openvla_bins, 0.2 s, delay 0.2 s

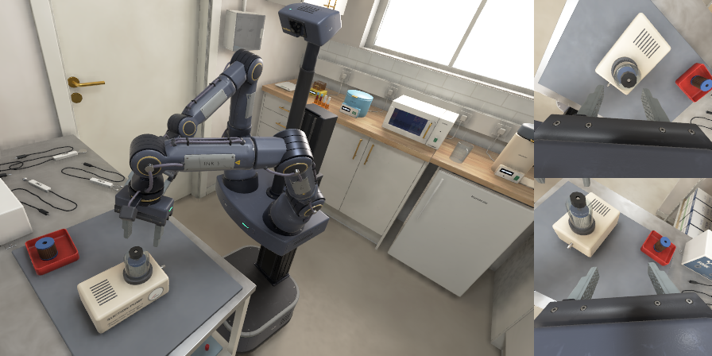R -357 39 819, -47 87 -15, -87 -48 -13, 79. L -294 138 673, -28 81 51, -95 -30 -5, 60. Base. Camera 755, 18 -81 -55

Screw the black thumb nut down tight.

128 128 128 128 128 128 182 144 124 132 119 111 149 138 128 128 128
